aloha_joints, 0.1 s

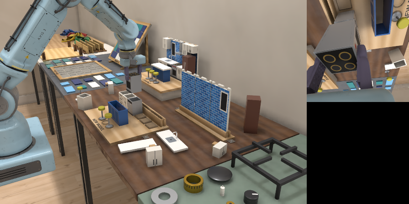R joints 8 33 28 100 -34 61 -82, 558 105 195, -1 1 -100, -100 -4 1, 49. Torso joints 583. Base. Camera 88 -997 568, 44 82 -38, 88 -48 -2
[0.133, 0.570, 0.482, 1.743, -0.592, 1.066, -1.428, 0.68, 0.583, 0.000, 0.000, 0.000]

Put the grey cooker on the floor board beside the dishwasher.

[0.174, 0.590, 0.456, 1.751, -0.592, 1.035, -1.431, 0.60, 0.583, 0.000, 0.000, 0.000]
